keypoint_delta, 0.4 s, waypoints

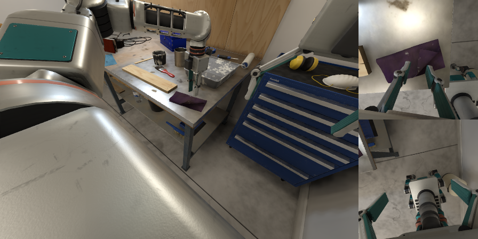R 226 177 183, 0 100 0, 75 0 -67, 144. L 73 358 537, 0 100 0, 52 0 -85, 39. Camera 1320, 0 74 68, 100 0 0

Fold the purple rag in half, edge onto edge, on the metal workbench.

R500500500500500500500500500 L530515510474500502527500498
